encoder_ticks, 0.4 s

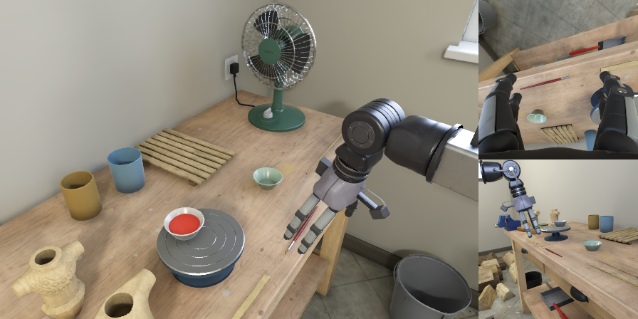R joints -33 82 124 -1 -77 -88, 674 398 979, 19 11 -97, -51 86 0, 126, tips 18 -74 147, 18 74 147, -18 74 147, -18 -74 147. Torso joints 889. Camera 223 650 1463, 81 -15 -56, -18 -98 1
1675,82,124,2040,1171,1049,126,18,-74,147,18,74,147,-18,74,147,-18,-74,147,889

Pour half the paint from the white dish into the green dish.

1590,89,129,2040,1205,1053,126,18,-74,147,18,74,147,-18,74,147,-18,-74,147,889
